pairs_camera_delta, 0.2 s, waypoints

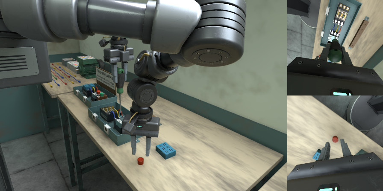R -9 183 634, -2 93 36, -99 -7 13, 34. L -97 -69 776, -2 93 37, 74 -24 63, 34. Camera 1272, 2 -93 -36

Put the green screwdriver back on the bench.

R: position x=+0 y=+0 z=+0 | L: position x=-1 y=-19 z=-5 rotation rx=+0.6 ry=-3.3 rz=-0.5 grip=-33
